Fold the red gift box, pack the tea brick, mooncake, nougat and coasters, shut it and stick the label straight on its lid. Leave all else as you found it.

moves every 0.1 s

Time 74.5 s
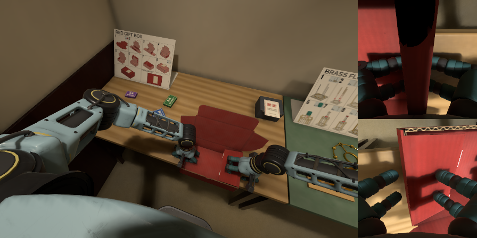C555 R564660299478597513409475534047t519468616i519532615m481532615r481468616e618562250 L511676320500600500406500535004t519510607i519490606m481490606r481510606e447579317 E520554

R497511505491500486500
R498506502495500492500
hold
Ri500502500
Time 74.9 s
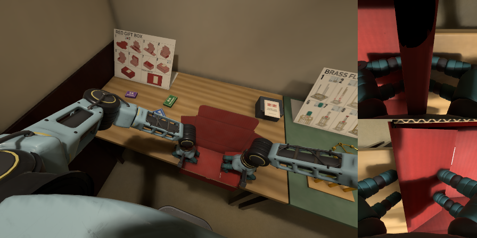C555 R563663300493600503407492535050t519468616i519534617m481531615r481468616e613563257 L511676320500600500406500535004t519510607i519490606m481490606r481510606e448579317 E520554

Ri500499499m500501501
Ri500498499
R500504501499499498500t500505495i500494495m500500501r500505495e495499507
R501509503498498494500i500494495m500499500
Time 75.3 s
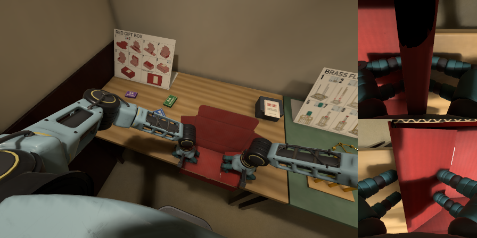C555 R563664300494600503407493535047t519469615i519532616m481532615r481469615e613563258 L511676320500600500406500535004t519510607i519490606m481490606r481510606e447579317 E520554

R501513504497498493500t500504496m500499500
R503515503498499494500t500500501i500501501r500503497
R504514501499500496500t500502500i500498500m500497499r500502500
R504513499t500504498i500496499m500494498r500504499
